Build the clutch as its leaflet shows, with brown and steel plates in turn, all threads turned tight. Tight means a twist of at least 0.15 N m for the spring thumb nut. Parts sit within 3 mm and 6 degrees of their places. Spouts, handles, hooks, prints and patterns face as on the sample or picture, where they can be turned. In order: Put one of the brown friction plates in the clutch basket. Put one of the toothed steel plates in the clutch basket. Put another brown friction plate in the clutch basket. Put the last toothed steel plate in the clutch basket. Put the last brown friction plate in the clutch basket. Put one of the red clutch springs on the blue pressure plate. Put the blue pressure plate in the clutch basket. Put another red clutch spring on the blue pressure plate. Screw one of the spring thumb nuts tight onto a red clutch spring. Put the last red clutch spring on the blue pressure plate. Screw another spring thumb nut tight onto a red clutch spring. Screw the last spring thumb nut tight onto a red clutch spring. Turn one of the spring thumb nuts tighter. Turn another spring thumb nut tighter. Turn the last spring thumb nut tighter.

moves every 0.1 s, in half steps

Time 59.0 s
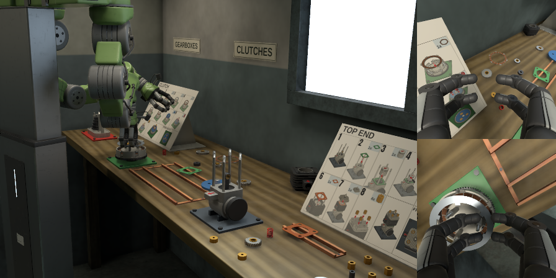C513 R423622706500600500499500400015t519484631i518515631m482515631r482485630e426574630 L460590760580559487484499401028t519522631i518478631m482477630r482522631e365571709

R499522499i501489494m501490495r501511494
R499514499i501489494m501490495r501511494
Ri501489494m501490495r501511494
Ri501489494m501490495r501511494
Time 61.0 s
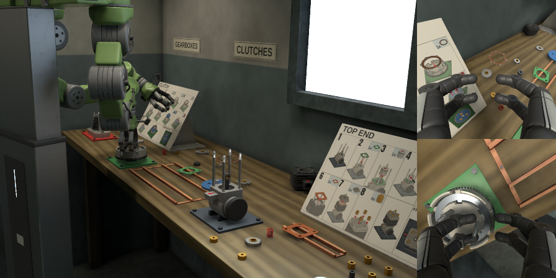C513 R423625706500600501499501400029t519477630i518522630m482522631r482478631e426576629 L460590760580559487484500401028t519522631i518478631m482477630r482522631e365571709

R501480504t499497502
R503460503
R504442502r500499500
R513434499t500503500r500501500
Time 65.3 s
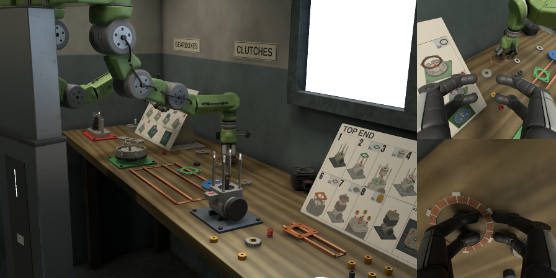C513 R523641720501600500501500400020t519482630i518518630m482518630r482482630e468563667 L460590760580559487484499401028t519522631i518478631m482477630r482522631e365571709

Rt500502500i500495500m500496500r500504500
Rt500502500m500496500r500504500
Rt500503501i500496501m500496501r500504501
Rt500504501i500496501m500496501r500504501
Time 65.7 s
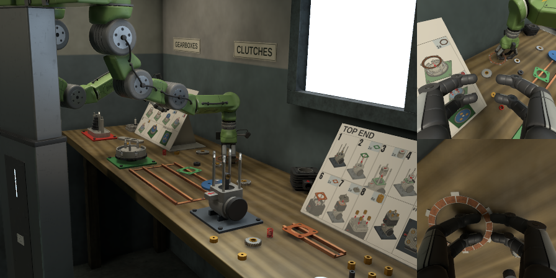C513 R523641720501600500501500400013t519484630i518513630m482514630r482486630e468563667 L460590760580559487484499401028t519522631i518478631m482477630r482522631e365571709

Rt500504500i500495500m500496500r500504500
Rt500501500i500498500m500495500r500505500
R497504497t500501499i500497499m500498499r500502499
Rt500503497i500493496m500494496r500506496
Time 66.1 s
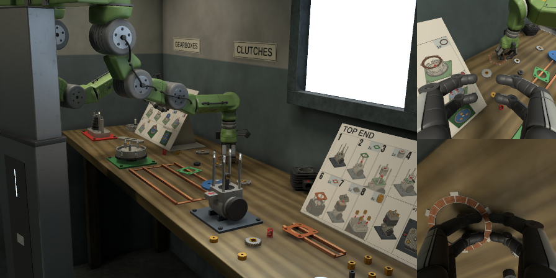C513 R523641720501600500501500400010t519486631i518512631m482512631r482488631e468563667 L460590760580559487484499401028t519522631i518478631m482477630r482522631e365571709

Rt500506496i500490494m500490494r500510494
Rt500507496i500489494r500511494
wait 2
R497492497 L483498523500494503500
R496478498 L462498550500488503500
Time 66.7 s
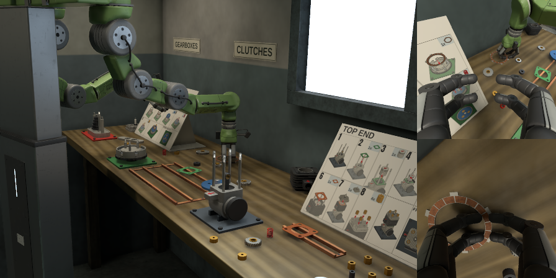C513 R523640720501600500501500400010t519486631i518511631m482512630r482488631e468563667 L458590763579560489486499401028t519522631i518478631m482477630r482522631e365571709

R494450500 L444498578501482504500
R483428499 L430498595500478506500
R450422502 L424498604500474506500
R413430505499498501500 L424498606501472504500
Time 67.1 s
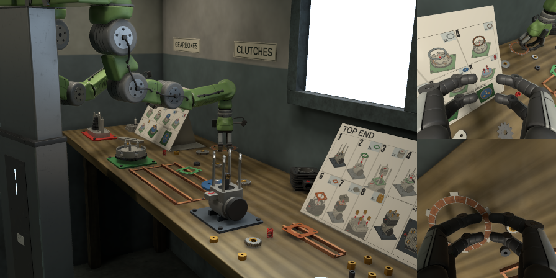C513 R517627721501600501502501400010t519486631i518511631m482512630r482488631e464562665 L444590784578562501502499400028t519522631i518478631m482477630r482522631e363569714

R385438507 L424498606503472506500
R375440508 L422498608501474504500
R374444506 L424500606501474501500
R374446506499498501500 L425500605503472500500
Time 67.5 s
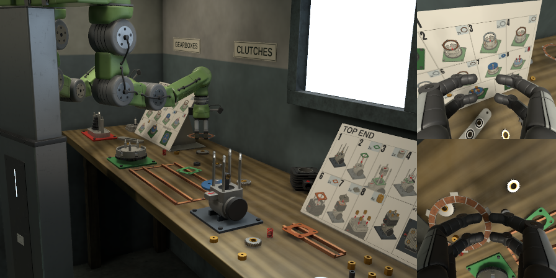C513 R492615723501600500502500400010t519486631i518511631m482512630r482488631e450563659 L428590806576563515520499402028t519522631i518478631m482477630r482522631e361567723

R374454500 L426498607503472500500
R374460495 L426498607503472500500
R376470488500500503500 L426498607504472499500
R376480482 L425500605504472496500
